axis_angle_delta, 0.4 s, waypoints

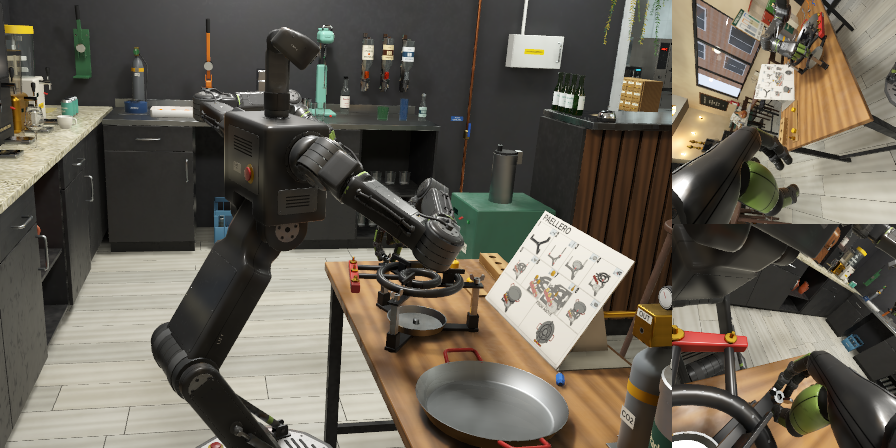R 297 -130 147, -4 0 -100, -36 93 1, 16, tips 14 32 124, 25 64 125, 6 61 125, -10 43 56, -22 42 51. L 404 429 311, 42 -3 -90, -14 98 -10, 26, tips 16 -26 125, 24 -67 125, 6 -67 125, -10 -40 66, -21 -39 60. Base. Camera -682 -1525 734, 48 83 -28, 87 -49 5

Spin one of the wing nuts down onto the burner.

right position: 0.1 0.0 0.0; rotation: 0.91 0.41 -0.05 0.5; gripper: 2.6; thumb: 0.1 -0.6 0.0; index: -0.1 0.4 0.0; middle: 0.0 0.6 0.1; ring: 0.0 -0.2 0.7; little: 0.0 -0.2 0.7
left position: 0.0 0.0 0.0; rotation: -0.83 0.56 -0.03 0.1; gripper: 2.6; thumb: 0.0 0.1 0.0; index: 0.0 0.0 0.0; middle: 0.0 0.0 0.1; ring: 0.0 -0.1 -0.1; little: 0.0 0.0 0.0
base: 0.0 0.0 0.0
